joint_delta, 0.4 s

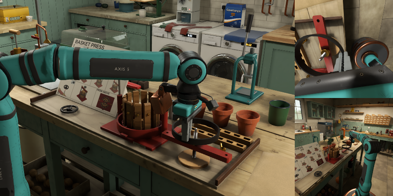R joints 25 -4 97 0 87 -145, 569 -236 143, -1 0 -100, -87 -50 1, 3. Camera 15 -969 660, 45 80 -39, 87 -49 0

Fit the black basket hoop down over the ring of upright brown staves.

R469497366503635533497
